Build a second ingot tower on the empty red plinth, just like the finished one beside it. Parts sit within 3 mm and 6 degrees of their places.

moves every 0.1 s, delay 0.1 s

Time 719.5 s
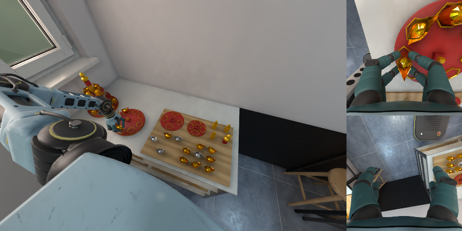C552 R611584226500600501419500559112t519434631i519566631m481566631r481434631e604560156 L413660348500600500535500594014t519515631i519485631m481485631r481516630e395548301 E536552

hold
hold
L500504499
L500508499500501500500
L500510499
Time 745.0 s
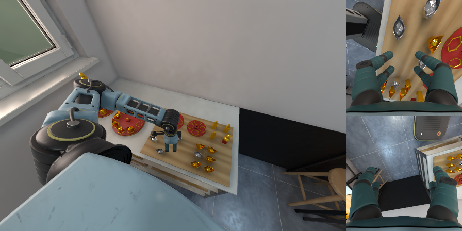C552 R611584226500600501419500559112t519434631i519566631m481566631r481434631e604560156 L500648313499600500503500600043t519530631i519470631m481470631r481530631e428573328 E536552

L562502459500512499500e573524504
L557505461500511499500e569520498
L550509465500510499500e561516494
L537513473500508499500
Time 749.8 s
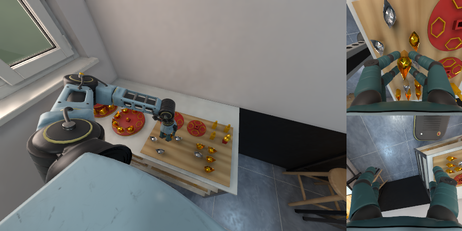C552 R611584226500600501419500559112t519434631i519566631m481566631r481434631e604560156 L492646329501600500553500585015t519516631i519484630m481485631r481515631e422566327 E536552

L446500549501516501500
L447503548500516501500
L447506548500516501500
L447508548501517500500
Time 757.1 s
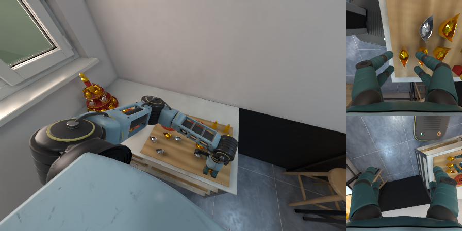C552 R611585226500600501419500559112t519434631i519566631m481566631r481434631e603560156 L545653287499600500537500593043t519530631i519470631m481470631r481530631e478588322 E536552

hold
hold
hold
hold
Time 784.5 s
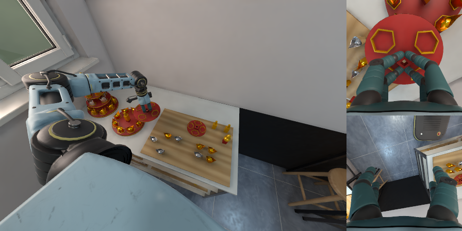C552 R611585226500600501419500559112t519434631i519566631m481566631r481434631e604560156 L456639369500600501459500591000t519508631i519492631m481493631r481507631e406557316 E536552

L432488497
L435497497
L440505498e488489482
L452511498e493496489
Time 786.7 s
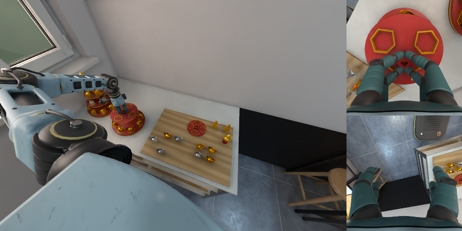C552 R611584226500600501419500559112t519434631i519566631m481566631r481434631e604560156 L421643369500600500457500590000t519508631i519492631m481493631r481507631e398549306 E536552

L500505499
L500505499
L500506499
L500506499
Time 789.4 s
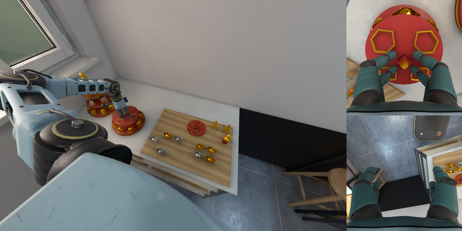C552 R611584226500600501419500559112t519434631i519566631m481566631r481434631e604560156 L421649369500600500457500590036t519527631i519474631m481475631r481526631e400552309 E536552

L503470496500503500500m500496500
L511466490500508500500m500499500
L521468482500513500500m500501500
L532477474500518500500m500501500
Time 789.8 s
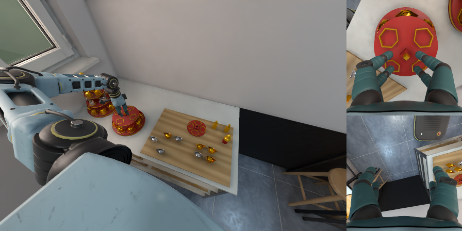C552 R611584226500600500419500559112t519434631i519566631m481566631r481434631e604560156 L423640367500600500461500592044t519530631i519470631m481469631r481530631e398548306 E536552

L540487468500522500500
L544499465500524500500
L546508463499524499500
L546514463499524499500
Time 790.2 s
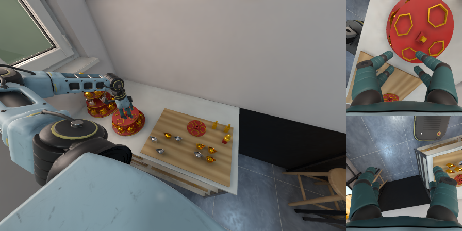C552 R611584226500600500419500559112t519434631i519566631m481566631r481434631e604560156 L435636358499600501484499599044t519530631i519470631m481470631r481530631e396545302 E536552

L546516463499524499500
L546516463500524499500
L546516463500524500500
L545516463500524500500
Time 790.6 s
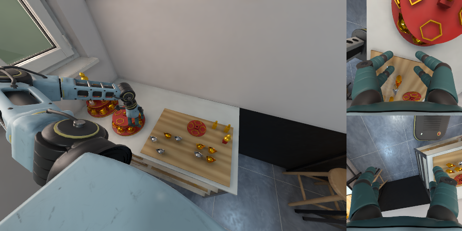C552 R611584226500600500419500559112t519434631i519566631m481566631r481434631e604560156 L450641346500600500511500599044t519530631i519470631m481470631r481530631e397547305 E536552

L544517464499524500500
L541519467499523499500
L536522471500521499500
L527522478500516499500
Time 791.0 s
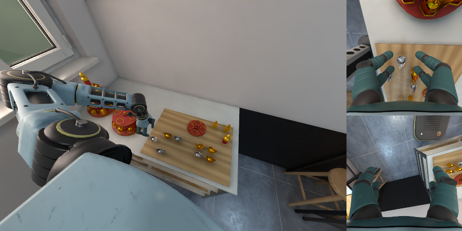C552 R611584226500600501419500559112t519434631i519566631m481566631r481434631e604560156 L464647335499600500537500593044t519530631i519470631m481470631r481530631e401553311 E536552

L516521486500511499500
L507516492
L502511497
L501506498500501500500
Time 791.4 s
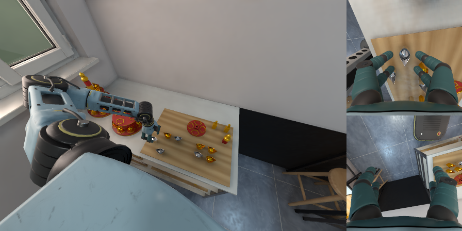C552 R611584226500600501419500559112t519434631i519566631m481566631r481434631e604560156 L470654330500600500548500588044t519530631i519470631m481470631r481530631e405560315 E536552

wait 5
L499499500
hold
L499500500
hold
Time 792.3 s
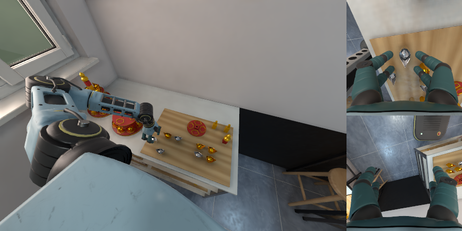C552 R611584226500600501419500559112t519434631i519566631m481566631r481434631e604560156 L470655330500600500548500587044t519530631i519470631m481470631r481530631e406561316 E536552

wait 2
L499510499500499500500t500495500i500506500m500506500r500494500
L500520500500497500500t500489500i500512500m500512500r500488500
L500527500t500489500i500512500m500512500r500488500
L501526500500497500500t500497500i500502499m500502499r500498499
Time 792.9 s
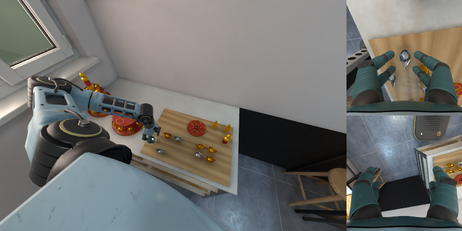C552 R611584226500600501419500559112t519434631i519566631m481566631r481434631e604560156 L470658330500600500547500588034t519525631i519475631m481475631r481525631e407562316 E536552

L500519499t500499500i500504499m500504499r500497499
L500512499t500496500i500504500m500504500r500496500
L500506499501499499500t500498500i500503500m500503500r500497500
Li500502500m500502500r500498500
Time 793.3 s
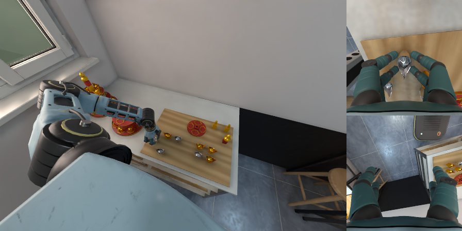C552 R611584226500600501419500559112t519434631i519566631m481566631r481434631e604560156 L470665330500600499545501589021t519519631i519481631m481482631r481519631e409566317 E536552

Lt500499500i500501500m500501500r500499500
Li500502500m500502500r500498500
hold
Li500502500m500502500r500498500
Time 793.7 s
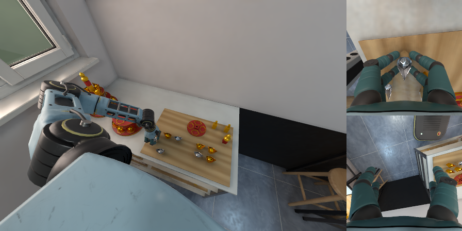C552 R611584226500600501419500559112t519434631i519566631m481566631r481434631e604560156 L470666330500600500545500590017t519517631i519484631m481484631r481516631e409566317 E536552

Li500502499
L499498499m500502499
L499490500500501500500t500498499r500498499
L497481501500503500500t500498500
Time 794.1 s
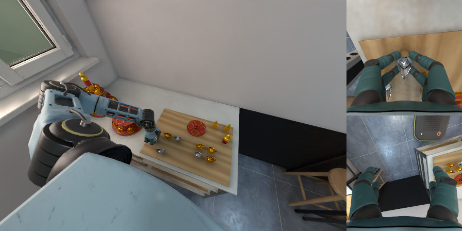C552 R611584226500600501419500559112t519434631i519566631m481566631r481434631e604560156 L470666330500600500545500590015t519517631i519485630m481485631r481516631e409566317 E536552

L489473506500509500500
L480468512500516500500i500502500m500502500
L472467518500521500500
L468467521500524500500
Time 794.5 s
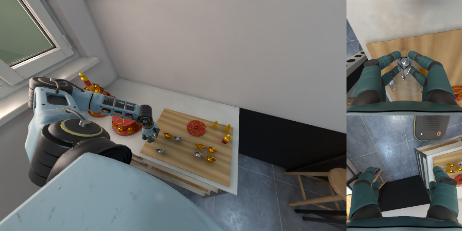C552 R611584226500600501419500559112t519434631i519566631m481566631r481434631e604560156 L467658332500600500552500586015t519516631i519485630m481485630r481515630e406561315 E536552

L465469523500525500500
L464469524500526501500e484475480
L463470525500526501500e484479478
L462471524500526501500
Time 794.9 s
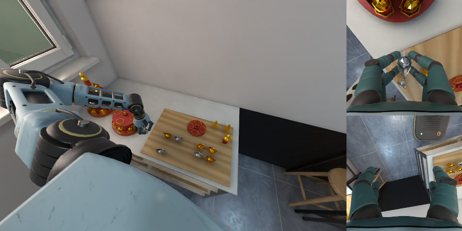C552 R611584226500600501419500559112t519434631i519566631m481566631r481434631e604560156 L457648340500600500573499568014t519516631i519485631m481485631r481515630e400551309 E536552

L461473525500526500500
L460475525500525500500
L460477527500526500500
L459480527500526500500r500499500
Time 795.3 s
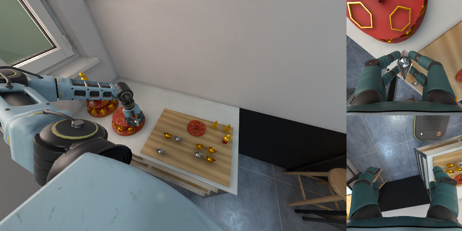C552 R611585226500600501419500559112t519434631i519566631m481566631r481434631e604560156 L445639348500600500590500545014t519516631i519485631m481485631r481515630e396546303 E536552

L458484528500526500500
L456487528501526501500
L456490529501526501500
L456493529501526501500
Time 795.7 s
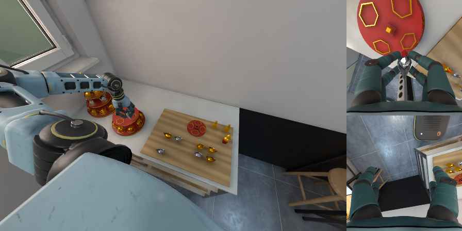C552 R611584226500600501419500559112t519434631i519566631m481566631r481434631e604560156 L431633357501600500599500517014t519516631i519485631m481485631r481516631e395543300 E536552

L456499529500526500500
L457505528500526500500
L459513526501525500500
L464519523501523501500i500502499
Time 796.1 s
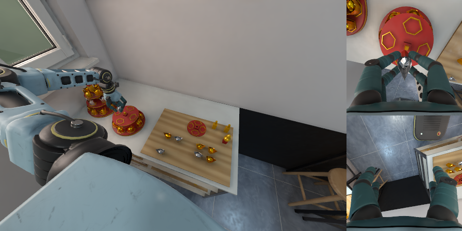C552 R611584226500600501419500559112t519434631i519566631m481566631r481434631e604560156 L417633367501600499599499488014t519516631i519485631m481485631r481516631e396545302 E536552

L474523517501518501500
L485524509501512501500
L493519504
L497513500
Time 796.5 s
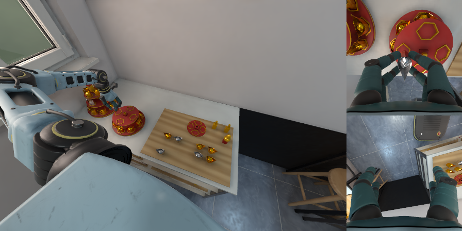C552 R611584226500600501419500559112t519434631i519566631m481566631r481434631e604560156 L408639373501600499594499467014t519516631i519485630m481486631r481516631e398549306 E536552

hold
hold
hold
L500500499
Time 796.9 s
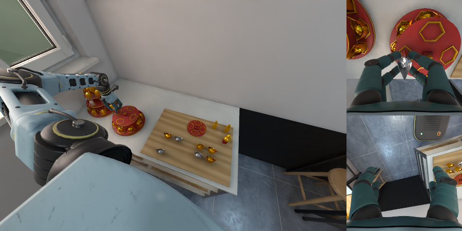C552 R611584226500600501419500559112t519434631i519566631m481566631r481434631e604560156 L407643374500600500594500465014t519516631i519485630m481486631r481516631e399550308 E536552

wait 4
L501499498
hold
hold
hold
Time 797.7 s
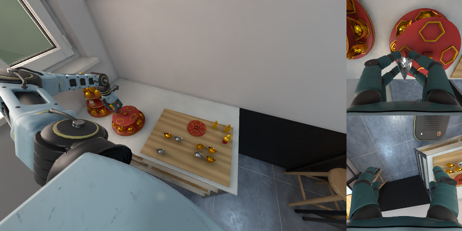C552 R611584226500600501419500559112t519434631i519566631m481566631r481434631e604560156 L407643374500600500594500465014t519516631i519485630m481486631r481516631e399550307 E536552

L500503499
L500507499
L500509499500499500500
L500508499
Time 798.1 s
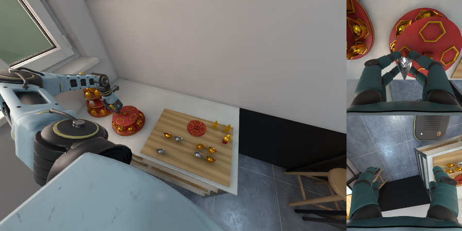C552 R611584226500600501419500559112t519434631i519566631m481566631r481434631e604560156 L407644374500600500594500465014t519516631i519485630m481486631r481516631e399550308 E536552

L500506499
hold
L500501499
hold
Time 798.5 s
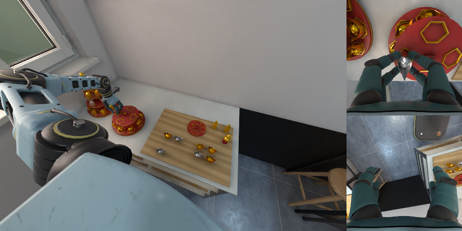C552 R611584226500600501419500559112t519434631i519566631m481566631r481434631e604560156 L407646374500600500594500466014t519516631i519485630m481486631r481516631e400551309 E536552

hold
Li500501500m500501500r500499500
Lt500500501i500501500m500500499r500499500
Lt500502500i500498500m500498500r500502500
Lt500505500i500496500m500495500r500505500
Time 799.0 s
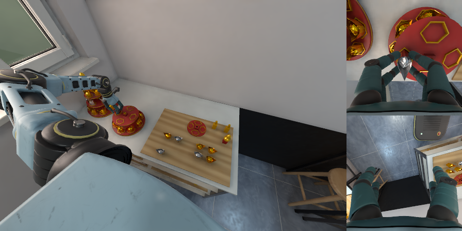C552 R611584226500600501419500559112t519434631i519566631m481566631r481434631e604560156 L407646374500600500594500466015t519516632i519485631m481485631r481516631e400551309 E536552

L500495499t500511499i500488500m500489500r500511500
L500490499t500512500i500487500m500487500r500512500
L500477498
L502465497500498500500i500494500m500494500r500505500
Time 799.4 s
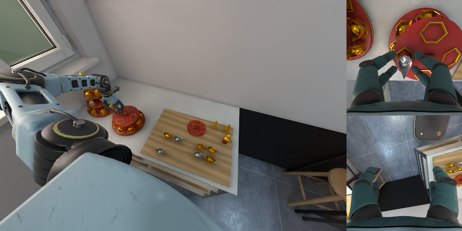C552 R611584226500600500419500559112t519434631i519566631m481566631r481434631e604560156 L407645374500600500594500466037t519528631i519474631m481474631r481526631e400551308 E536552

L508459491500492500500e489486481
L516461484500485500500
L526470477500479500500r500501500
L533480472499476500500
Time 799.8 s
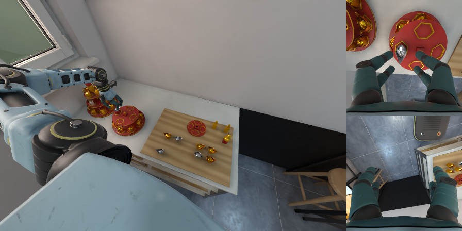C552 R611584226500600500419500559112t519434631i519566631m481566631r481434631e604560156 L410632371500600501597500475043t519530631i519470631m481471631r481529631e397546303 E536552

L538493468499475499500
L539504467499475499500
L539511466499475499500
L539514466499475499500
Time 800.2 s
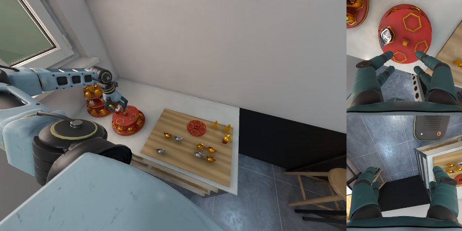C552 R611584226500600500419500559112t519434631i519566631m481566631r481434631e604560156 L422630362499600501600501502043t519530631i519470631m481470631r481530631e394542298 E536552

L539514466500475499500
L540513466500474499500
L540512466500474499500
L540511466499475499500e502507506
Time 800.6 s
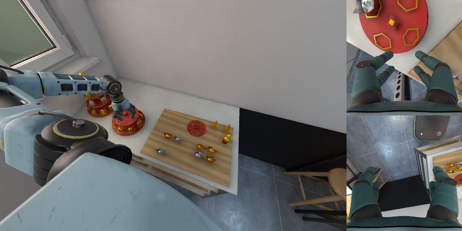C552 R611584226500600500419500559112t519434631i519566631m481566631r481434631e604560156 L436635350500600501594500534043t519530631i519470631m481470631r481530631e395541299 E536552

L540511466499475499500e502510507
L540511466500475499500
L540511466500474499500
L539510466500474500500
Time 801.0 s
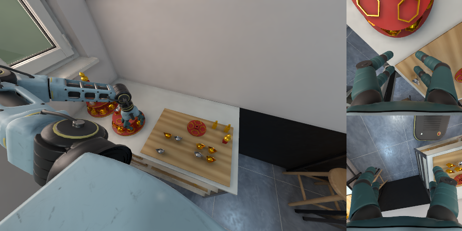C552 R611584226500600501419500559112t519434631i519566631m481566631r481434631e604560156 L448638340500600501583500556043t519530631i519470631m481470631r481530631e395543300 E536552

L540510466499475500500
L540510466499475499500
L540510466500475499500
L539511466500474499500
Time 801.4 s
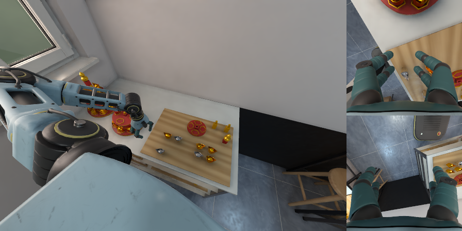C552 R611584226500600501419500559112t519434631i519566631m481566631r481434631e604560156 L461642329500600500564500577043t519530631i519470631m481470631r481530631e398548306 E536552

L539512466500474499500
L539513467500474499500
L537516468500475500500
L534518470500476500500
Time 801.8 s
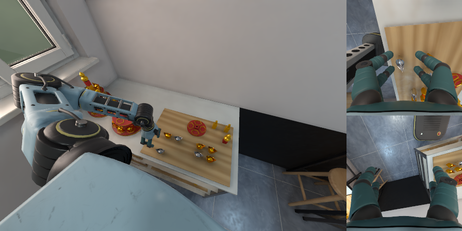C552 R611584226500600501419500559112t519434631i519566631m481566631r481434631e604560156 L473646319500600500539500592043t519530631i519470631m481470631r481530631e403557313 E536552

L526520477500481500500
L518520484500486499500
L509517491e512511507
L503512495500496499500e507505504
